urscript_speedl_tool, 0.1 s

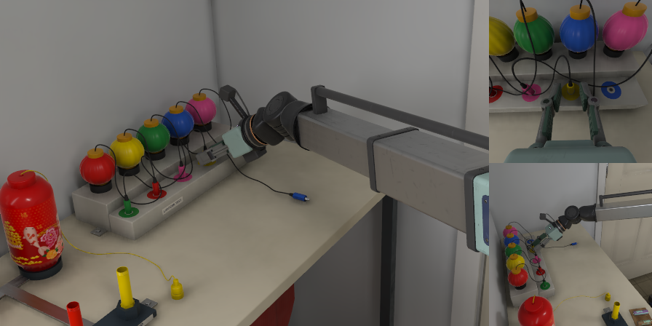R -111 670 1390, -69 53 49, 58 0 81, 33. Camera 733, -3 45 89, 100 6 0

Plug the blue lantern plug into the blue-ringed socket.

speedl(in_tool([0.025, 0.001, -0.066, 0.01, -0.06, 0.02]), a=5)
rq_move(168)
